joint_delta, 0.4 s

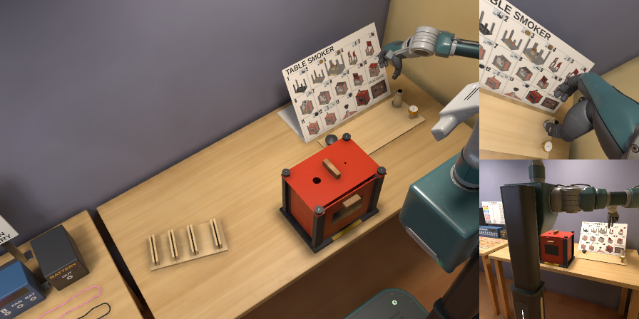R joints 92 70 -95 103 62 -61 52, 583 -329 284, 0 1 -100, 98 -19 0, 48, tips 15 15 124, 24 79 125, 7 79 125, -10 40 66, -21 39 60. Torso joints 795. Base. Camera -213 666 1477, 53 -26 -81, -54 -84 -9

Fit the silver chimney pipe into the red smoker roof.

R453508464374492605474501t500499499m500501500r500500500l500500500 B500500500
